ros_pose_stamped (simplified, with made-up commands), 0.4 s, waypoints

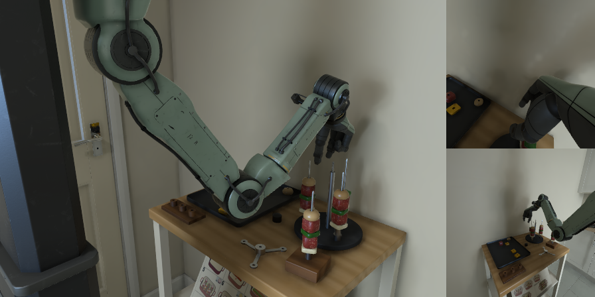R 683 -57 208, -1 23 -97, 100 4 0, 27, tips 19 24 149, 19 88 150, 8 52 89, -14 48 80. Base. Camera -253 -614 584, 65 69 -32, 73 -69 -1
pose: {position: {x: 0.6826, y: -0.0569, z: 0.2080}, orientation: {x: -0.688, y: -0.716, z: -0.080, w: 0.084}}
gripper: {position: 0.0269}
thumb: {thumb_x: 0.0192, thumb_y: 0.0242, thumb_z: 0.1488}
index: {index_x: 0.0194, index_y: 0.0884, index_z: 0.1500}
middle: {middle_x: 0.0078, middle_y: 0.0522, middle_z: 0.0889}
ring: {ring_x: -0.0136, ring_y: 0.0485, ring_z: 0.0795}
base: {forward: 0.0000, left: 0.0000, turn_left: 0.000}

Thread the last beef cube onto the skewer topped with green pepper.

pose: {position: {x: 0.6799, y: 0.0681, z: 0.1078}, orientation: {x: -0.710, y: -0.697, z: -0.071, w: 0.071}}
gripper: {position: 0.0267}
thumb: {thumb_x: 0.0193, thumb_y: 0.0244, thumb_z: 0.1488}
index: {index_x: 0.0192, index_y: 0.0880, index_z: 0.1500}
middle: {middle_x: 0.0076, middle_y: 0.0525, middle_z: 0.0888}
ring: {ring_x: -0.0136, ring_y: 0.0485, ring_z: 0.0794}
base: {forward: 0.0001, left: 0.0000, turn_left: 0.000}
